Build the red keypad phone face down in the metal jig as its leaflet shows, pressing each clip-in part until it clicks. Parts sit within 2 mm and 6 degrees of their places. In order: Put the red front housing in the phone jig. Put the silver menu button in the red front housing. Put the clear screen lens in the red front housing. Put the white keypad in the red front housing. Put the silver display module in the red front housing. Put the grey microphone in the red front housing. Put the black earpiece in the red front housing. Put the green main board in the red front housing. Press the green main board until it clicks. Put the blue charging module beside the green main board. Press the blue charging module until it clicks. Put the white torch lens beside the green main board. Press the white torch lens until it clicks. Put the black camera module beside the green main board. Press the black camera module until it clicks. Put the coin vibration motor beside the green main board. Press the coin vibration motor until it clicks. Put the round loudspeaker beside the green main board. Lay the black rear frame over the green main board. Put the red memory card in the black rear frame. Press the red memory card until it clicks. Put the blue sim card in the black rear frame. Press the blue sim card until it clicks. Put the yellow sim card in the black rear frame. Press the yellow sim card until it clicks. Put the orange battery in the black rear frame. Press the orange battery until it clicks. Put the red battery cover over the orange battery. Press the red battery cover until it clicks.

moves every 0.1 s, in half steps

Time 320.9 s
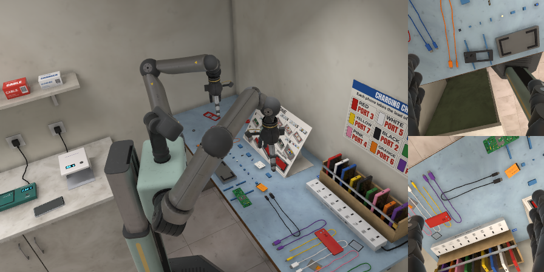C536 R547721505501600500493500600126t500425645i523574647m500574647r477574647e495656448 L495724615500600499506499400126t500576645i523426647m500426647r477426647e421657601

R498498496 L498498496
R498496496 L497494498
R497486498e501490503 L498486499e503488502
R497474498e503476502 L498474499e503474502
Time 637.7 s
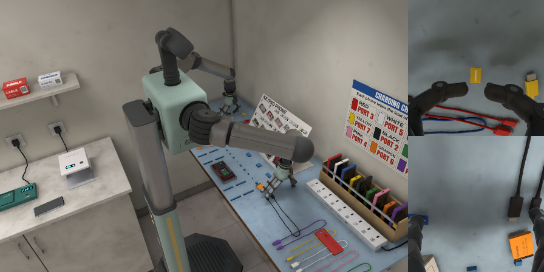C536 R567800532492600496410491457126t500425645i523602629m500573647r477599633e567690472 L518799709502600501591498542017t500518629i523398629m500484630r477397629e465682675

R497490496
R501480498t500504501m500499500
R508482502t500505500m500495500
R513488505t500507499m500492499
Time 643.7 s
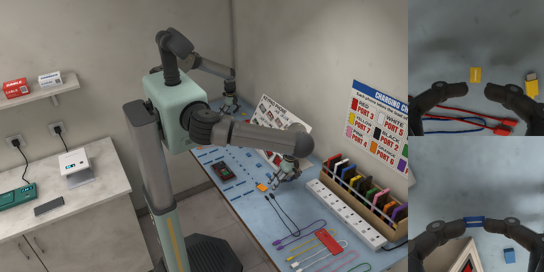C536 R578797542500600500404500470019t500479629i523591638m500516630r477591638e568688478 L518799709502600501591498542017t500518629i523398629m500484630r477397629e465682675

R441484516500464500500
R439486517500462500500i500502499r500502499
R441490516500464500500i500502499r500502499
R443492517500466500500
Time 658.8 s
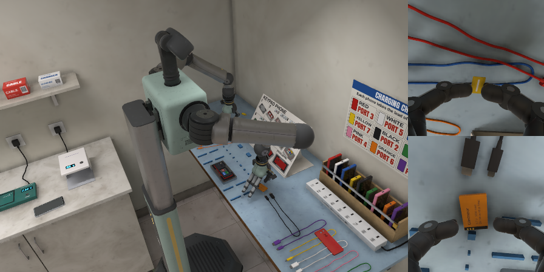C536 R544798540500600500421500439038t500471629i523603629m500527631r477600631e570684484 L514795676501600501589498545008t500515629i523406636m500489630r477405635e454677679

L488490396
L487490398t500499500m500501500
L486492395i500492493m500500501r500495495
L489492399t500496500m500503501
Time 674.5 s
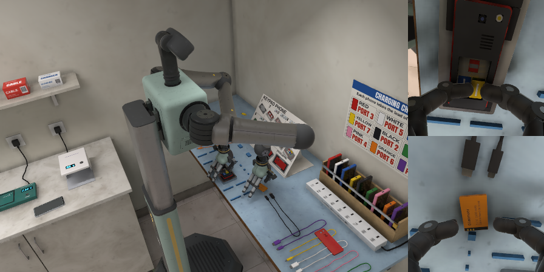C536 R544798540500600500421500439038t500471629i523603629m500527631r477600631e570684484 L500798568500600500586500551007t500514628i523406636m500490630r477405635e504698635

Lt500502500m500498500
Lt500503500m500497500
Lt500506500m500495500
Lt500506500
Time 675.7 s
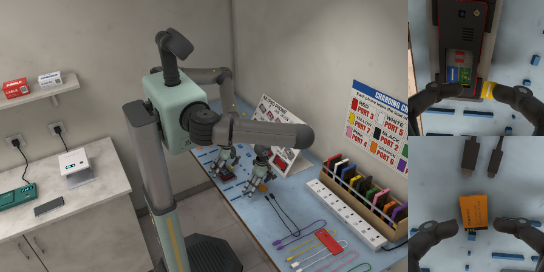C536 R544798540500600500421500439038t500471629i523603629m500527631r477600631e570684484 L504793570500600500588500547031t500527628i523399631m500478630r477399631e506691637

L532494513500508500500t500515504m500489503
L515496506t500511509m500488508
Lt500506510i500497497m500489510
Lt500500507i500497498
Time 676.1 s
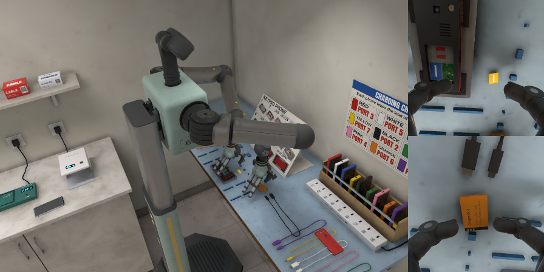C536 R544798540500600500421500439038t500471629i523603629m500527631r477600631e570684484 L510792572500600500590500543062t500543636i523401632m500463637r477398629e506689638

Lt500498503
Li500497497m500500501
Li500499499
L500500500500516500500t500494494i500499499m500504495
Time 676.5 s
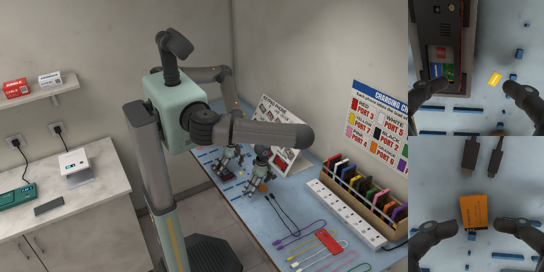C536 R544798540500600500421500439038t500471629i523603629m500527631r477600631e570684484 L510792572500600500590500543064t500541640i523398629m500460641r477398629e506689638

L504502500500544500500t500488489m500508490
L509504500500564500500t500488490m500510491
L510504498500572500500m500510494
L510504498502574501500m500510498
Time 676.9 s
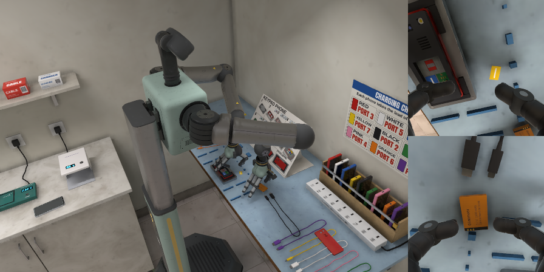C536 R544798540500600500421500439038t500471629i523603629m500527631r477600631e570684484 L512793571500600500600500502042t500530630i523397629m500470631r477398629e507687636

L512502499502574501500m500506499
L512502499499574502500t500498501m500505500e511476488
L509504500499574502500t500496502
L511504501500576500500t500494500i500501501m500503499
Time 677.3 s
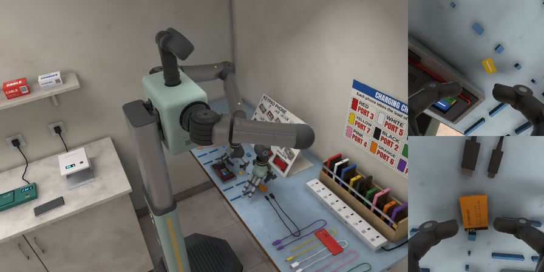C536 R544798540500600500421500439038t500471629i523603629m500527631r477600631e570684484 L514794571499600500589501454033t500528628i523397629m500477631r477398629e510682633

L510504498500574500500t500499500i500500501m500501500
L512502499500572500500m500501500
L509502500502574501500t500498499i500503502m500506498r500501501
L509504500502574501500t500499500i500501500m500499500r500500499
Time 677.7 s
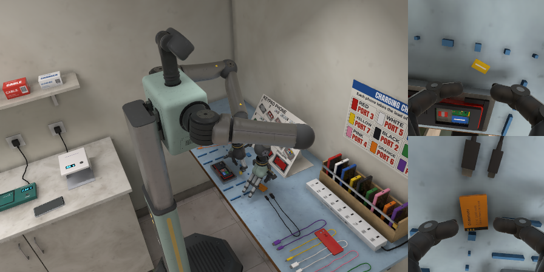C536 R544798540500600500421500439038t500471629i523603629m500527631r477600631e570684484 L517795571500600501543501410028t500525629i523399630m500479630r477398630e512678629

L509506500500568500500i500498498m500499500
L504510500500552500500i500498498m500497501
L503518499500526500500r500496496
L500518500i500497498r500496496
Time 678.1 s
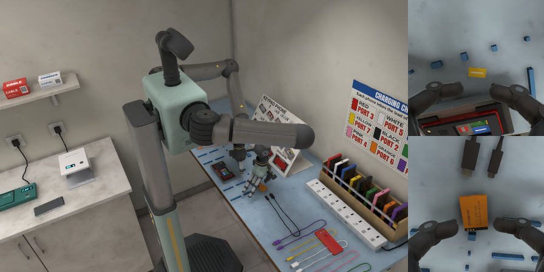C536 R544798540500600500421500439038t500471629i523603629m500527631r477600631e570684484 L519798570500600501506501400028t500524629i523402633m500478630r477401632e513677626

L499510502i500497498r500496496
Li500496496r500496496
L497498501i500497497r500496496
Li500497497r500496496
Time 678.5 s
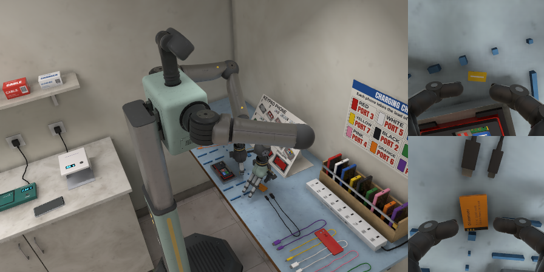C536 R544798540500600500421500439038t500471629i523603629m500527631r477600631e570684484 L519799571500600501506501400028t500524629i523401632m500478630r477401632e513678626

hold
hold
L496516500
L494532499500502500500r500496496e492544502
L494532499i500496496e490544506
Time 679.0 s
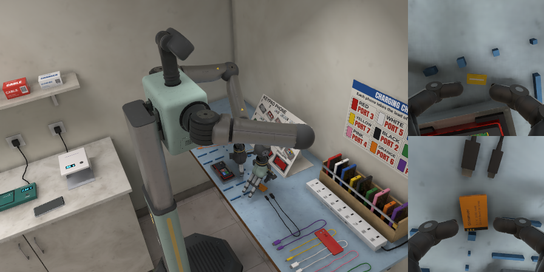C536 R544798540500600500421500439038t500471629i523603629m500527631r477600631e570684484 L519803570500600501506501400028t500524629i523400632m500478630r477401633e513682626

L496522500
L497510501r500496496
Lr500497498
hold
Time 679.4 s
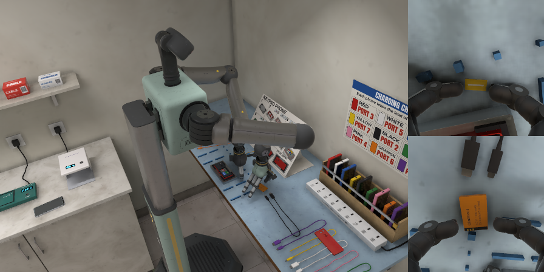C536 R544798540500600500421500439038t500471629i523603629m500527631r477600631e570684484 L519805570500600501506501400028t500523628i523400632m500478630r477401632e512685626

Lr500497497
Lt500501502r500497497
L497504501m500500501r500498498
L497506501
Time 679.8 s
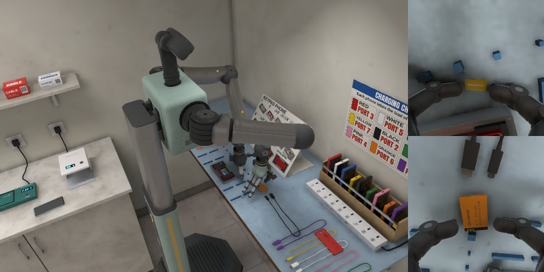C536 R544798540500600500421500439038t500471629i523603629m500527631r477600631e570684484 L519805570500600501506501400028t500523628i523400632m500478630r477397629e512685627

hold
Lt500501503
hold
Lm500499502
Lt500500502i500497497m500501501
Lt500497501m500505501
hold
Lt500497501
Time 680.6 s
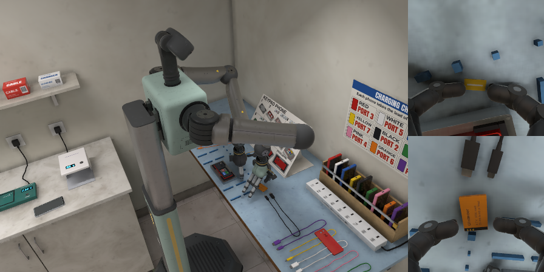C536 R544798540500600500421500439038t500471629i523603629m500527631r477600631e570684484 L519805570500600500506500400022t500521628i523401632m500482630r477397629e512685627

Lt500497501m500505501
hold
Lt500497501m500505501
Lt500501500i500497498m500502499r500501501
Lt500500499i500500499m500503499r500505504
